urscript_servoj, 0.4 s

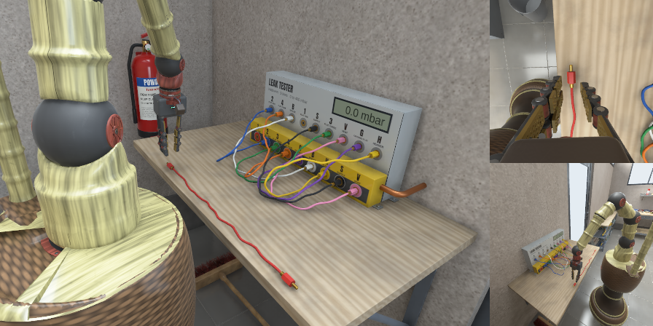R joints -36 8 38 99 9 30 -48, 437 324 84, 2 11 -99, 97 -24 0, 30. Torso joints 253. Base. Camera -174 -527 527, 68 59 -43, 66 -75 4
servoj([-0.6286, 0.1443, 0.6663, 1.7284, 0.1596, 0.5180, -0.8367])
rq_move(197)
set_torso([0.253])
set_base([0.000, 0.000, 0.0000])

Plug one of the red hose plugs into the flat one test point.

servoj([-0.6198, 0.2120, 0.7301, 1.7105, 0.2013, 0.4036, -0.8868])
set_base([0.000, 0.000, 0.0001])
